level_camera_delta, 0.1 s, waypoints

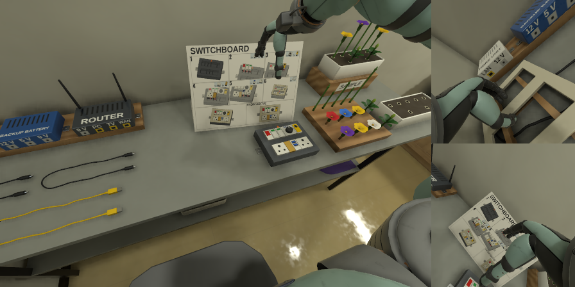R 135 224 409, 0 100 0, -30 0 95, 81, tips 13 -10 103, 18 89 104, 3 90 105. L -754 511 172, 0 100 0, 50 0 -87, 33, tips 13 -16 104, 18 -63 105, 3 -62 105. Base. Camera 551, 3 80 59, 100 -4 0

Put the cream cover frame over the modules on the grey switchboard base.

R500500500500500500500 L500511500500500500497t500498500i500501500m500500501 B500500500
